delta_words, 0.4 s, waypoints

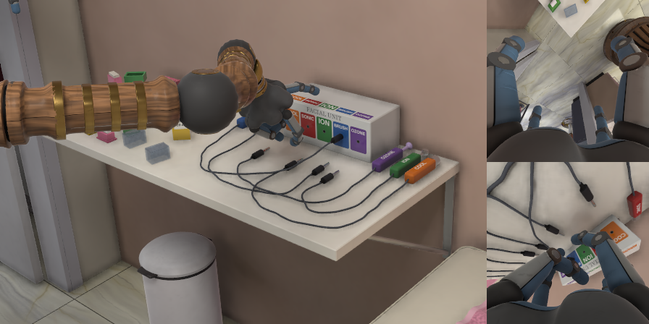R 41 826 1760, 35 86 36, 60 -50 62, 85, tips 0 35 122, 22 0 179, 0 139 161, -22 0 179. L -708 539 2120, 0 100 0, 72 0 -69, 195, tips 0 110 179, 110 0 179, 0 -110 179, -110 0 179. Base. Camera 1783, -3 45 89, 100 7 0

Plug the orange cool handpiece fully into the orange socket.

R right 4 down 26 near 20 tipaway 0 open 1t500499499i500500499m500501499r500500500 L away 1 tipaway 0 B500500500
